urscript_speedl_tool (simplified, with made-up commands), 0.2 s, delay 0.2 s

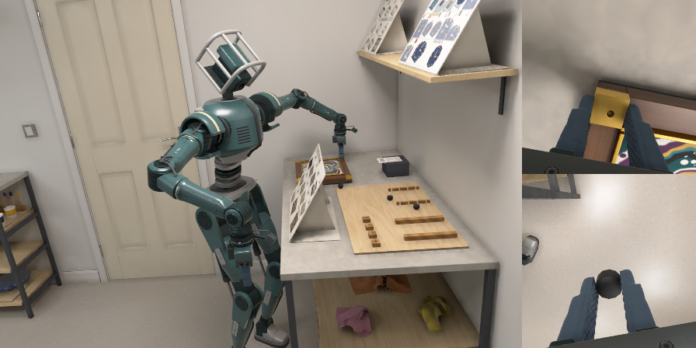R -112 679 1034, 0 100 0, 4 0 -100, 23. L 385 714 2244, 0 100 0, -8 0 -100, 31. Base. Camera 770, -3 33 94, 99 11 0

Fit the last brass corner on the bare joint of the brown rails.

right: speedl(in_tool([0.000, 0.000, 0.000, 0.00, 0.00, 0.00]), a=5)
right: rq_move(222)
left: speedl(in_tool([0.000, 0.001, -0.010, 0.00, 0.00, 0.00]), a=5)
left: rq_move(207)
set_base([0.000, 0.000, 0.00])
